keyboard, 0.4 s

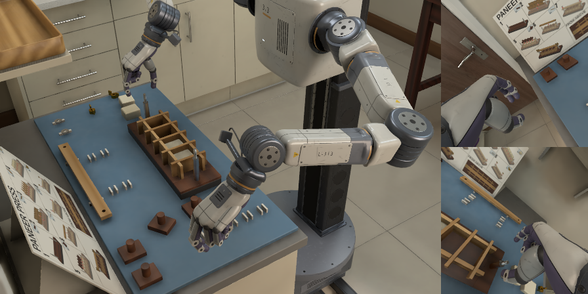R -263 787 1332, 0 100 0, -86 0 -51, 43, tips 15 7 124, 15 86 126, 6 44 74, -10 40 66, -22 39 59. L -39 783 725, 0 100 0, 86 0 52, 32, tips 15 -24 124, 24 -70 125, 7 -71 125, -10 -41 66, -21 -39 59. Base. Camera 1758, -2 60 80, 100 3 0

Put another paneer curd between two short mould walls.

R> a40 f66 w61 L> x1
